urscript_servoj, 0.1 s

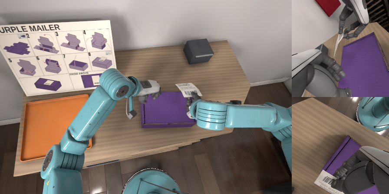R joints 79 25 -78 117 49 -106 -89, 496 -113 154, 90 -16 -41, -41 3 -91, 0, tips 15 38 124, 22 50 125, 4 51 125. L joints 54 22 -37 100 63 -83 -12, 503 57 131, -1 -9 -100, -45 89 -7, 26, tips 15 -27 124, 21 -67 125, 4 -69 125. Torso joints 320. Base. Camera 261 140 694, 40 -11 -91, -8 -99 8
servoj([1.3840, 0.4403, -1.3535, 2.0481, 0.8527, -1.8471, -1.5602]) # right
rq_move(255) # right
set_thumb([0.015, 0.038, 0.124]) # right
set_index([0.022, 0.050, 0.125]) # right
set_middle([0.004, 0.051, 0.125]) # right
servoj([0.9452, 0.3830, -0.6466, 1.7419, 1.1008, -1.4503, -0.2123]) # left
rq_move(185) # left
set_thumb([0.015, -0.027, 0.124]) # left
set_index([0.021, -0.067, 0.125]) # left
set_middle([0.004, -0.069, 0.125]) # left
set_torso([0.320])
set_base([0.000, 0.000, 0.0000])

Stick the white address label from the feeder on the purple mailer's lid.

servoj([1.4823, 0.3027, -1.4646, 2.0474, 1.0002, -1.8776, -1.3415]) # right
rq_move(253) # right
set_thumb([0.016, 0.042, 0.123]) # right
set_index([0.021, 0.047, 0.125]) # right
servoj([1.0367, 0.3061, -0.7107, 1.5835, 1.1555, -1.4796, -0.4014]) # left
rq_move(205) # left
set_thumb([0.015, -0.036, 0.122]) # left
set_index([0.021, -0.061, 0.123]) # left
set_middle([0.004, -0.067, 0.124]) # left
